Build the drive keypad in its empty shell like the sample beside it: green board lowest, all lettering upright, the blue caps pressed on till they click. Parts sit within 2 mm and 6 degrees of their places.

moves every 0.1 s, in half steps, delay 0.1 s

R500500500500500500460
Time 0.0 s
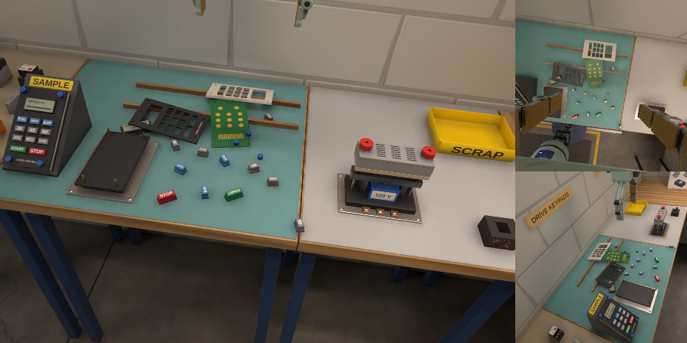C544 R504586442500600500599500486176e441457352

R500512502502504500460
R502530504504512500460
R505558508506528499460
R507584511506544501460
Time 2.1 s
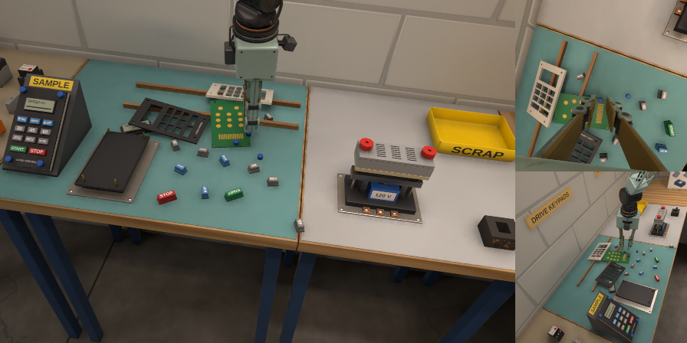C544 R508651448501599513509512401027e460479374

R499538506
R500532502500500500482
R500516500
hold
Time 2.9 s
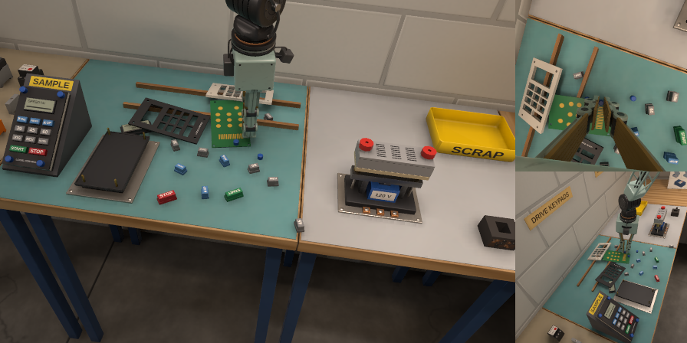C544 R507658450501599512509512401012e462484378

R497478494
R491460485498500500500
R468458453494500501500
R445472419490500501500
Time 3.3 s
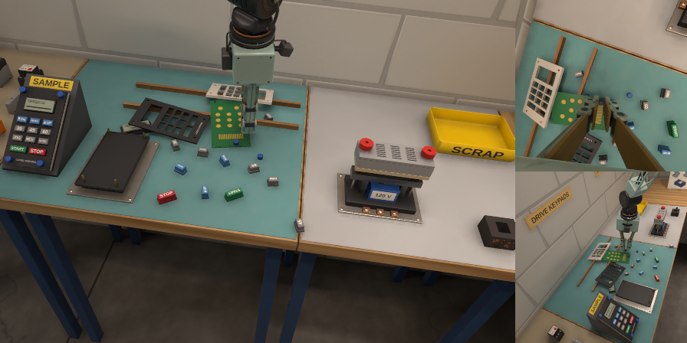C544 R507654448502599512509512401012e460480375

R433486398490500501500
R428496392488500503500
R430512394484500505500
R435522403484500505500
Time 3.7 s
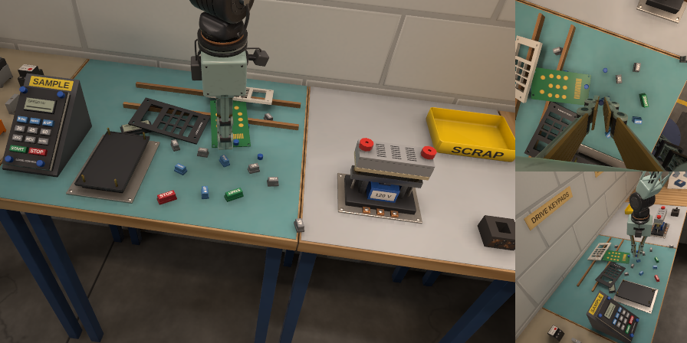C544 R491650426502600507509507401012e452469366

R454532434486500503500
R475536464
R491526487
R498512496
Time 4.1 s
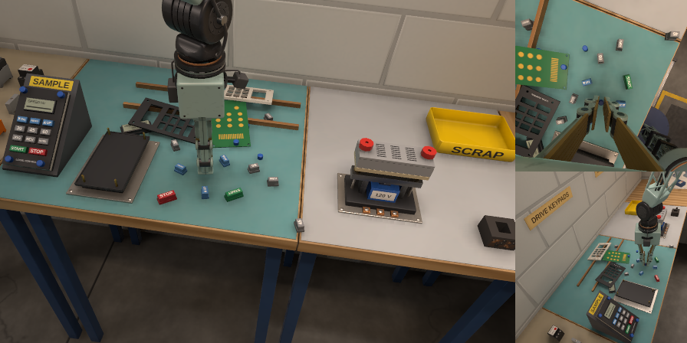C544 R483657413501600501508501400012e450468365

R500500500
hold
hold
R500508500
R500516500
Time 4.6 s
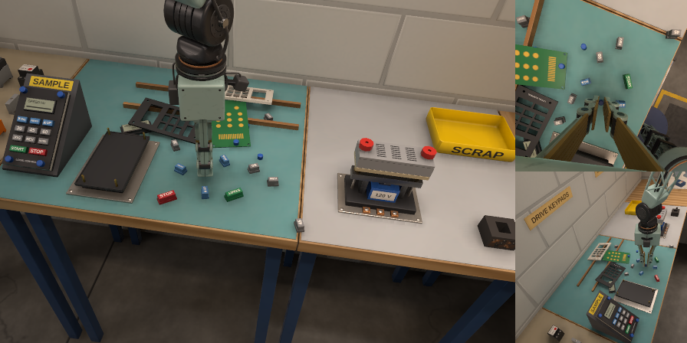C544 R483657413500600500508500400012e450469366

R500518500
R500514500
R500508500
hold
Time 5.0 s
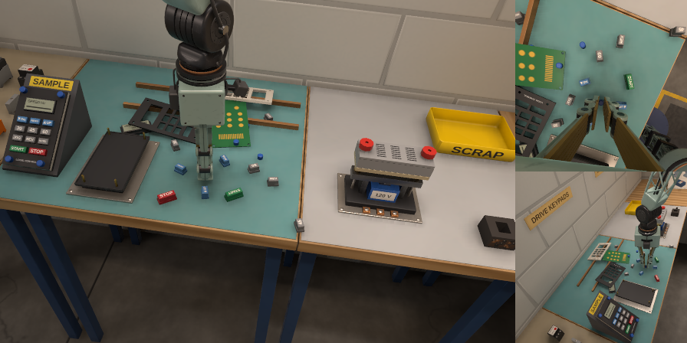C544 R483660413500600500508500400012e452471368

hold
hold
R500500500500500500510
hold
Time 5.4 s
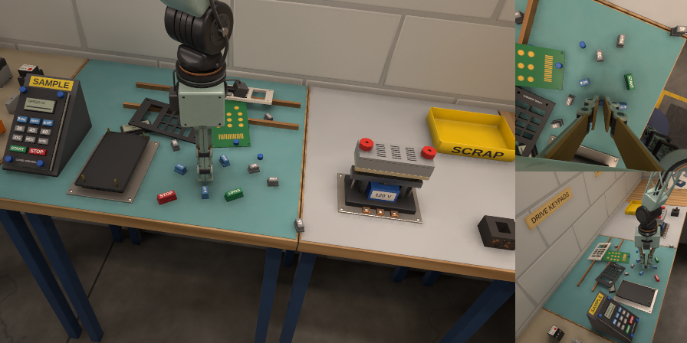C544 R483661413500600500508500400012e452471368

hold
hold
R500498500
R500482500
